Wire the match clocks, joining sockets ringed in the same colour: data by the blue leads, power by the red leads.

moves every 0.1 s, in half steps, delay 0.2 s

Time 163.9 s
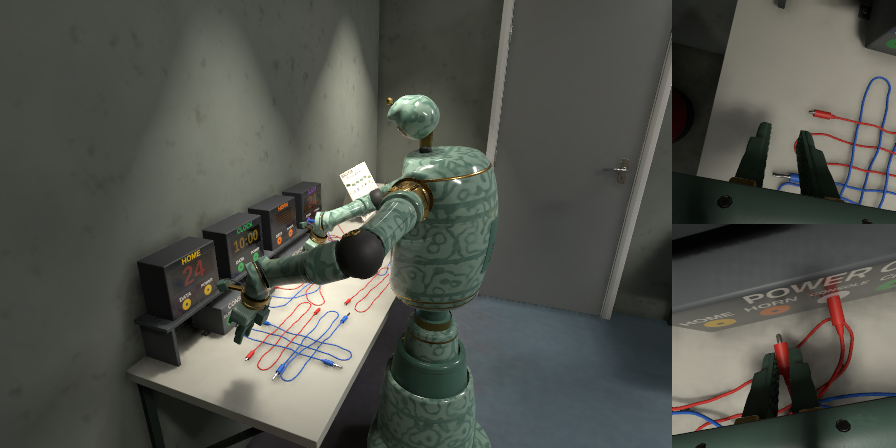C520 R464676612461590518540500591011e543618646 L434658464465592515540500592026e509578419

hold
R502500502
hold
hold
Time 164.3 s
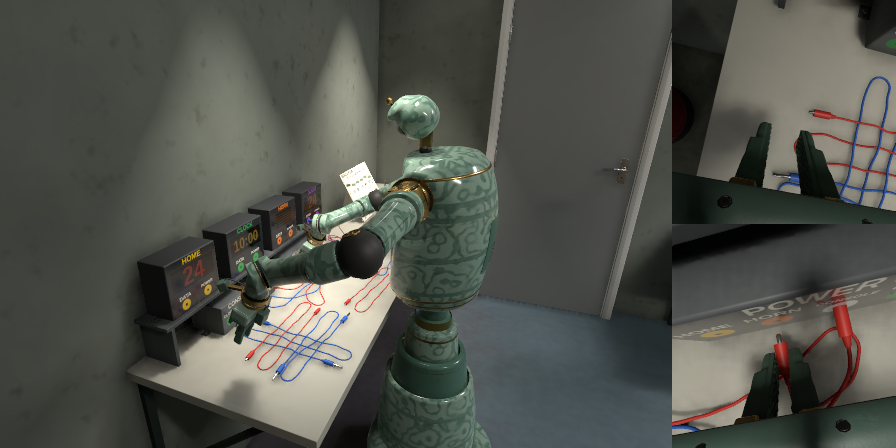C520 R462678613460590518540500592011e542619645 L434658464465592515540500592026e509578419

hold
R500500502
R496502502
R494502504
R492500504
R492498504
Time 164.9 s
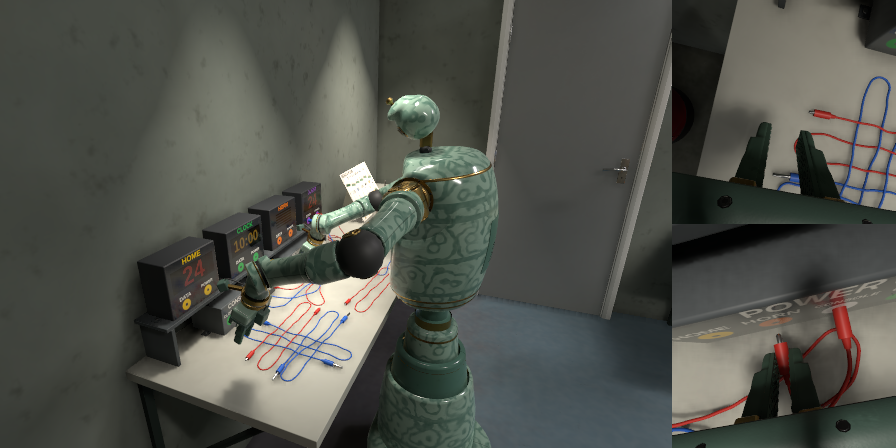C520 R461678614460590518540500592011e542619645 L434658464465592515540500592026e509578419

R492498504
R492500504
R490500504
R490498504
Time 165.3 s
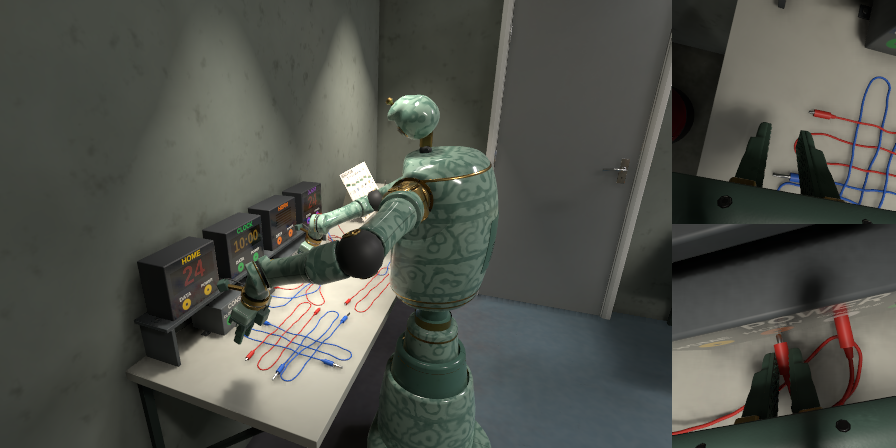C520 R459678615460590518540500591011e541618644 L434658464465592515540500592026e509578419

R490498506
R488498506
R488500508
R484500508e492492500
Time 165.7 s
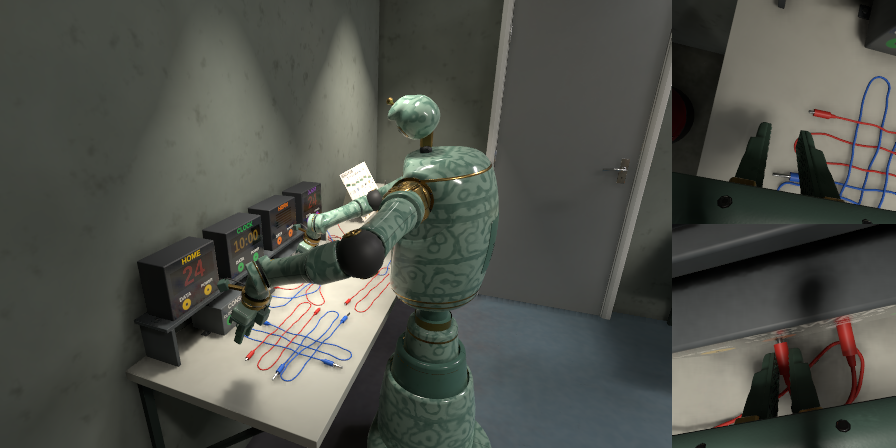C520 R458678615461590517540500592011e540618643 L434657464465592515540500592026e509578419

R484500510e492490500
R484500508
R480500511
hold
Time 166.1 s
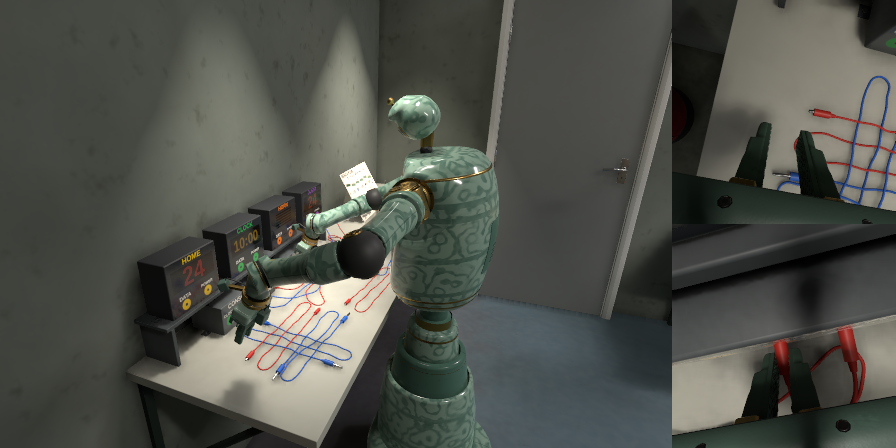C520 R456678616461591517540500591011e539617643 L435657464465592515540500592026e509578419

R484500510
R486500508
R490500506
R492500506
